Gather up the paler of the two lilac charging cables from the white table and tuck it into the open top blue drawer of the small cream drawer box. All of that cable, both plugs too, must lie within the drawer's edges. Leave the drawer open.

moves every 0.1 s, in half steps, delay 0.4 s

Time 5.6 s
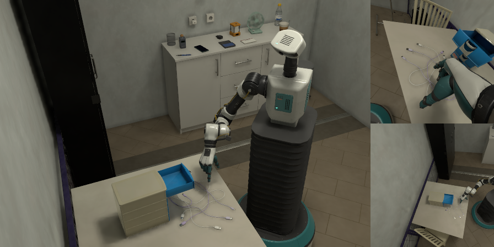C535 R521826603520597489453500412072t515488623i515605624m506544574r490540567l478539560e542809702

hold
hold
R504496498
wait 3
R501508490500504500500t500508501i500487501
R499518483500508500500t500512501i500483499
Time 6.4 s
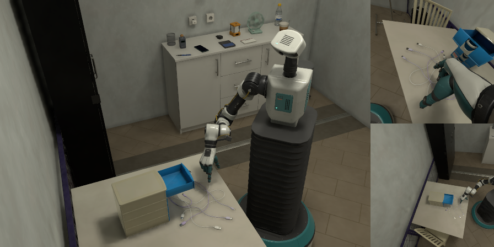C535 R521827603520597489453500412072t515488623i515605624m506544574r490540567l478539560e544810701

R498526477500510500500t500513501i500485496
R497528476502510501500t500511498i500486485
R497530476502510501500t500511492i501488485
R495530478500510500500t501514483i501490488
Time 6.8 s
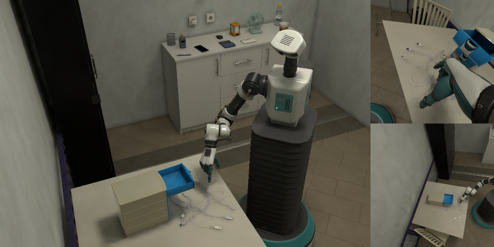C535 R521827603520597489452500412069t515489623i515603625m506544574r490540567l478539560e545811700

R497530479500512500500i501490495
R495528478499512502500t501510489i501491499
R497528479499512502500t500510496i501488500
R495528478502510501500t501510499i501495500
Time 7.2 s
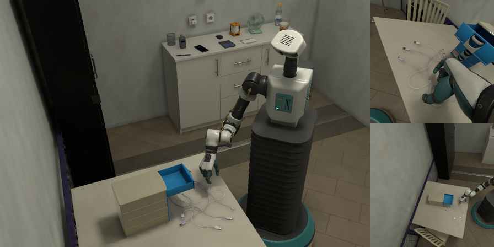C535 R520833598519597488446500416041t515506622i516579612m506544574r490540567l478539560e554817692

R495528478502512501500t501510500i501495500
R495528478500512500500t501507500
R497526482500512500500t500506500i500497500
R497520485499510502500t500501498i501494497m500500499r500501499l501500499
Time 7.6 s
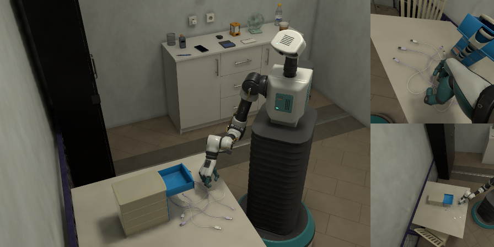C535 R519839594518597486440500420021t517520607i517568608m506544574r490540567l478539560e561819686

R500518487t500499500i500499500m500500501
R501518493t500500499i500496499m500499500r500500499
R501520496500502500500t501509496i501492496m500500498r500500498l500500498
R500520497t500502499i500499499m501500500r500499500l500501500
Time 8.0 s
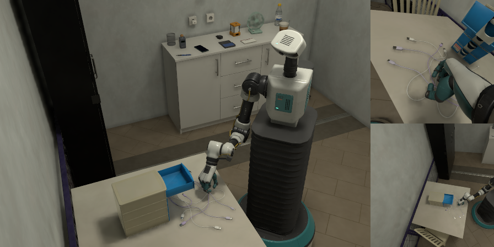C535 R518845590517597486434501425009t518530607i518563608m506544574r490540567l478539560e566821680

R501522498t500500501i499504501m500500501r500500501l500500501
R503522500i499507503m500500502
R503522500
R502518501
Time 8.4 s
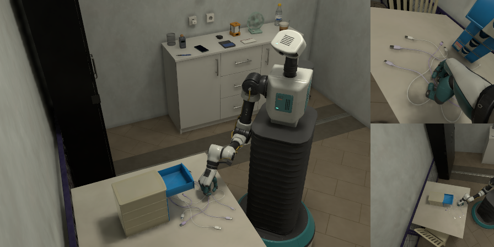C535 R517849588517597484432500427004t518532605i518558606m506543573r490540565l479539559e568821678

R502510501
hold
Ri499500501
Rt499499502
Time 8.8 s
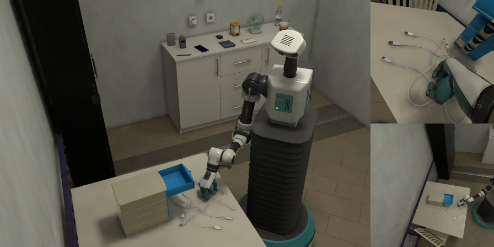C535 R517854587517597484431500427006t518532606i518562607m506543574r490540566l479539560e569821679

Rt499498502
hold
R502506501
R502504501t499498502
hold
Ri499501501
Rt499498502
hold
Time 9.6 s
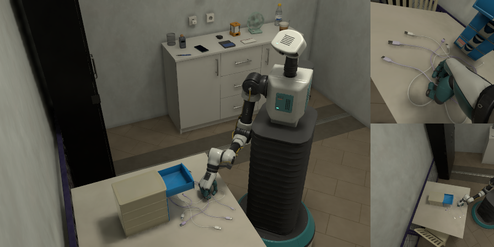C535 R517854587516597484431499427006t518532606i518562607m506543574r490540566l479539560e569821679

Rt499503501i500496501
Rt500504500i501495500
Ri501495500
Rt500503500i501494500
hold
Ri500495500
Rt499497500i500495499
Rt500496500
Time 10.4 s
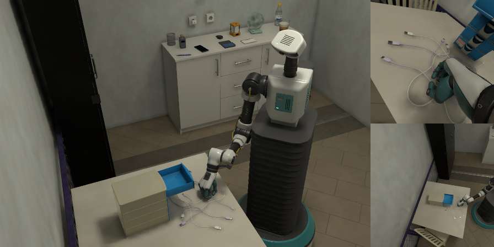C535 R517854587516597484431499427001t518535606i519558608m506543574r490540566l479539560e569821679

Ri501496499
Ri501496500
hold
Rt500500501i499500500
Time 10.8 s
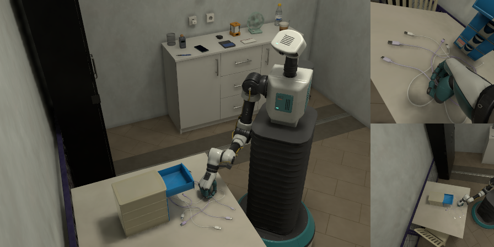C535 R517854587516597484431499427000t518537606i519553608m506543574r490540566l479539560e569821679

R504504501t500503500i500498499m500500498r500500498l500500498
Rt500504499i500498498m500500497r500500497l501500497
Rm500500497
R502500501t500504499i500497498m500500497r500500497l501501497
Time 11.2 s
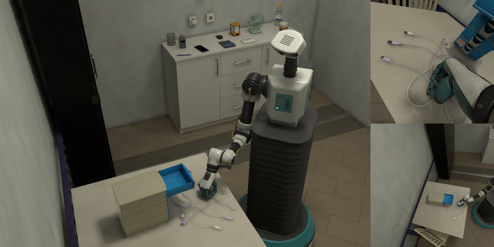C535 R517855587516597484431499427000t518534605i520549607m506543574r490540566l479539560e569821679

R502494501m500500497r500500497
R502486501m500500497l500500498
R503478500i501496498m500500497r500500497l500500498
R503468500t500502500i500497499m500500497r500501498
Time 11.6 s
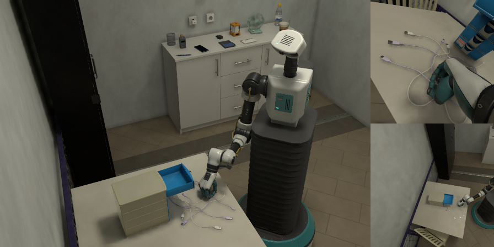C535 R517855587516597484431499427000t518536605i520549607m506543572r490540564l479539557e569821679

R503464500l500501499
R501468498m500501500
R501476498t500503499m500500501
R502484501i501497498r500501501l500500501
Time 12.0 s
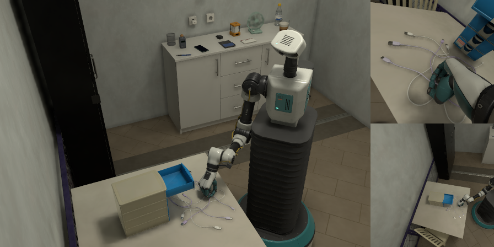C535 R517853587517597484431500427000t518536605i520549607m507544568r490540561l479540555e569821679

R502492501m500500501
hold
hold
hold
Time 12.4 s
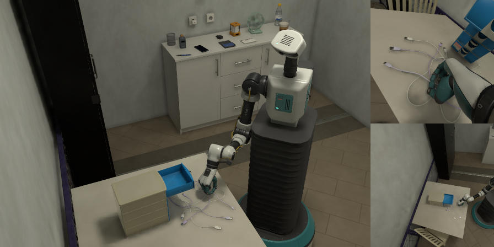C535 R517847587516597484431500427000t518536606i519549608m507544567r490541559l478540554e568821678

R506502500502494501500
R510508501503488503500
R515514504505482507500
R517518504505478507500
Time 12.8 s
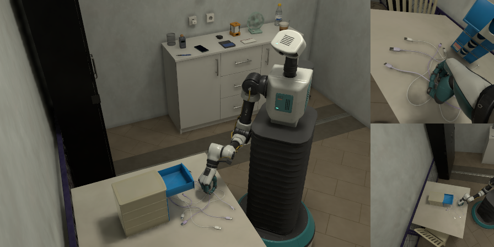C535 R517847587517597484431500427000t518536606i520549608m507544568r490542560l478540555e568821678

R516518503505478507500
R512514502503482505500
R509514502503490503500
R506516502
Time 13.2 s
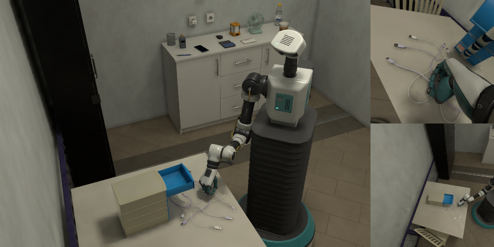C535 R519849588515598488438500422000t518536606i520549608m507544568r490542560l478540555e568821678

R504518501
R502516501
R502510501
R502508501500500500500
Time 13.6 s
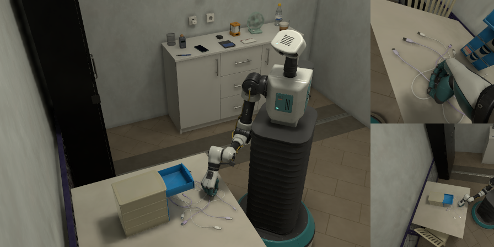C535 R521853589513599492446500416000t518536606i520549608m507544568r490542560l478540555e569821679

hold
Ri500496498
Rt500504499m500500499r500500499l501500499
Rt500503499i500498498m499500500l501500500
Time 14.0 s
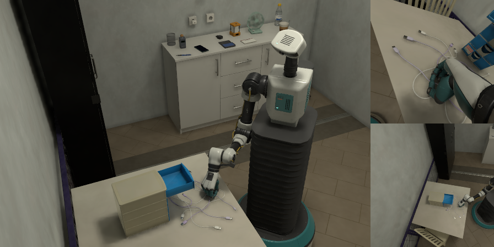C535 R521855589513599491446500416000t518536606i520549607m507544568r490542560l478540555e570821679

Rt500501500i500504500m500500502r500500502l500500501
Rt500497501i499510501m500501504
Rt500495502i498512501l500500502
Ri498512502m500500502r500500502
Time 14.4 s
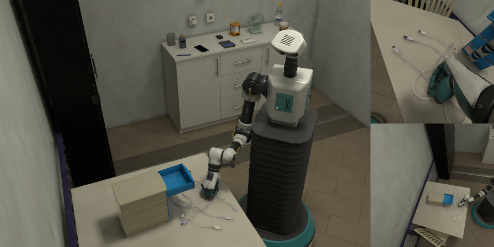C535 R521855588513599491447500415000t518536605i520549607m507544567r490542560l479540554e570821679

Rt499494503i498510502m500500502l500500502
Ri498508502r500500502
Rt499494503m500500502r500500502l500500502
Rt499496502i499503501m500499502r500499503l501499502
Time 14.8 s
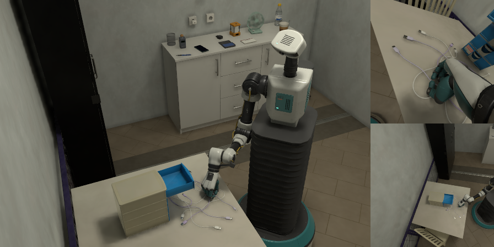C535 R521855589513599491447500415001t518535604i519557606m507545571r490542562l478540556e570821679

Rt500501500i500497500m500499501r500499501l501499501
Rt500507498i501492498m500499497r500500498l501500498
Rt501512495i502487495
Rr500500497
Rt501505499i501495499m500500497r500500497l500500498
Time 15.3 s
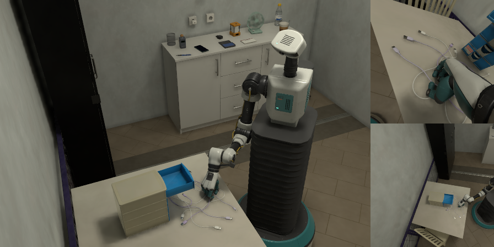C535 R521855588513599491447499415006t518533605i518564607m507544573r490541565l478540559e570821679

Rt500500501i500500501m500500497l500500498
Rt500496503i499503503m500500497r499500497l500500498
Rt500498502i500501502m500500497r499500497l500501498
Rt500499502i500500502m500500497l500501498
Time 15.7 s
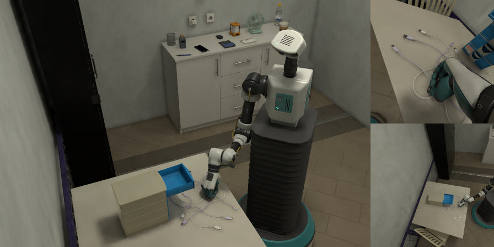C535 R521855589513599491447500415000t518541602i519555604m507543570r490541563l479540557e570821679

Rt500500501m500501498r500501498l500501498
Rt500501501m500501498
Ri500499501r500501499
Rr500501499
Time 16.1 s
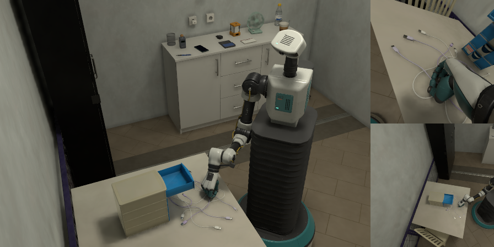C535 R521855589513599491447500415000t518540603i519555605m507543567r490541560l479540554e570821679

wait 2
R503500500
R503496500
R503488500t500502500i500499500
R503478500
R503468500i500498500
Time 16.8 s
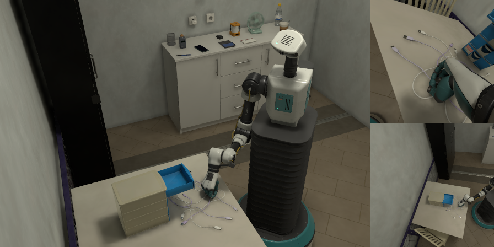C535 R521855589513599491447500415000t518540604i519554606m507544564r490542557l478541552e570821679

R502464501t500501500i500499500m500500501
R500468500m500500502r500500502l501499501
R500474500m500500503r500499502l501499502
Rr500499502
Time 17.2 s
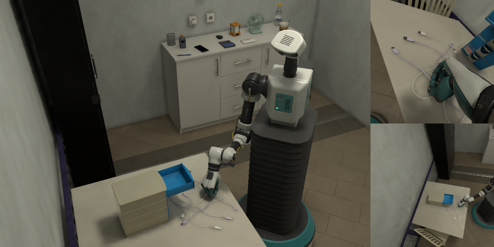C535 R521853589513599492446500416000t518541605i519554607m507544564r490542557l478541552e570821679

R503492500
Rm500500501r500500501
hold
hold
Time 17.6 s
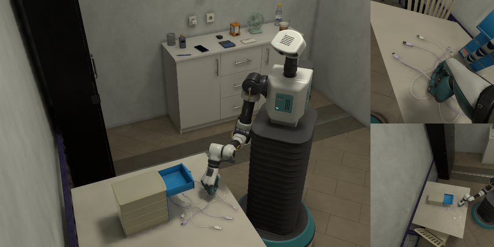C535 R521847589513599492446500416000t518541605i519554607m507544566r490542559l479540554e568821678

R503472500
R500446500
R497422500499502507500
R494410498498504514500
